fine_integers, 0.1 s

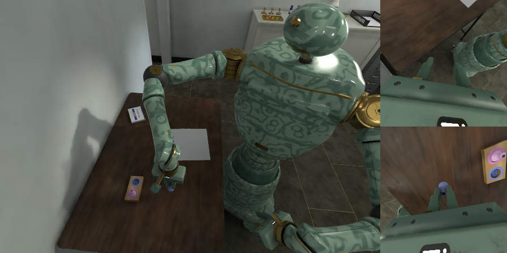R 523 -219 94, 0 0 -100, 40 -92 0, 14. L 459 96 109, -21 -58 -79, -94 34 0, 50. Base. Camera 778 32 816, -56 -38 -73, -58 81 3
52300,-21937,9439,-30742,-6380,25,1413,45934,9583,10861,14609,-20874,5074,5033,0,0,0

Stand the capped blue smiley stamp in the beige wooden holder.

53874,-26828,9419,-31233,-3964,19,16,45928,9583,10862,14611,-20878,5066,5033,-7,4,1
